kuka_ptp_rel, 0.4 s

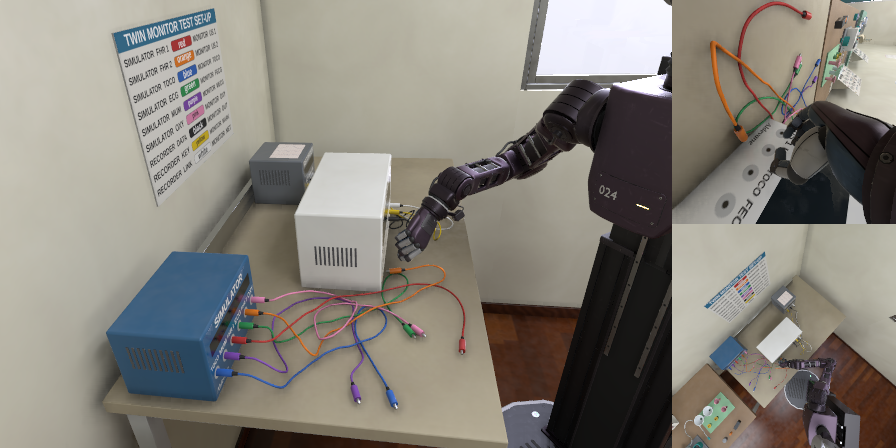R joints -40 41 22 133 35 -48 -60, 345 -345 76, 54 -54 -65, 56 80 -21, 7, tips 14 26 90, 15 55 92, 5 36 64, -8 34 55, -18 33 50. Torso joints 713. Base. Camera 847 412 666, -36 -79 -49, -90 44 -4

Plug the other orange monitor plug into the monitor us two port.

PTP_REL {A1 -1.86, A2 -0.06, A3 2.24, A4 3.54, A5 0.24, A6 -2.03, A7 1.33}
GRIP(5.9)
SET_index({index_x -0.2, index_y -1.5, index_z 0.1})
SET_middle({middle_x 0.0, middle_y -0.2, middle_z -1.2})
